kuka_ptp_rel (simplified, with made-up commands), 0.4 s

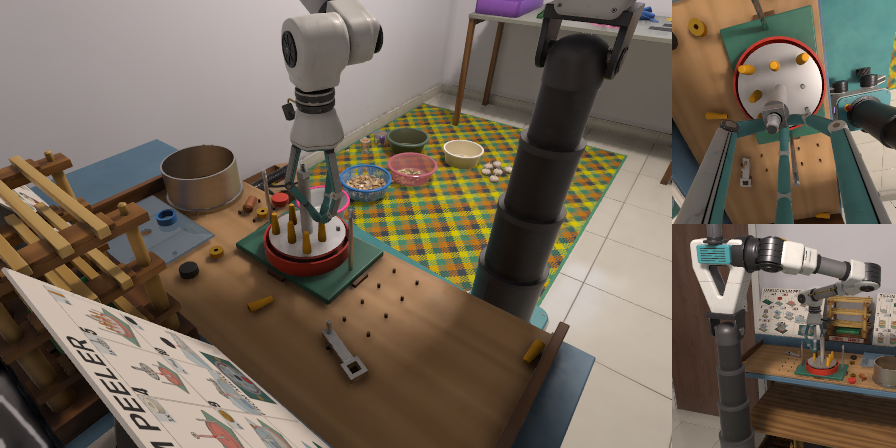R joints 63 60 -100 122 60 -71 -69, 423 -253 124, 0 0 -100, -74 67 0, 0, tips 0 -4 200, 6 4 200, -6 4 200. Torso joints 539. Base. Camera 866 172 567, -60 -53 -60, -65 76 -2

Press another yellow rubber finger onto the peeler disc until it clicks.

PTP_REL {A1 0.39, A2 -0.43, A3 -1.75, A4 -1.02, A5 -0.51, A6 1.49, A7 0.13}
SET_thumb({thumb_x 0.0, thumb_y 9.1, thumb_z -3.6})
SET_index({index_x -7.0, index_y -3.7, index_z -4.1})
SET_middle({middle_x 7.0, middle_y -3.7, middle_z -4.2})
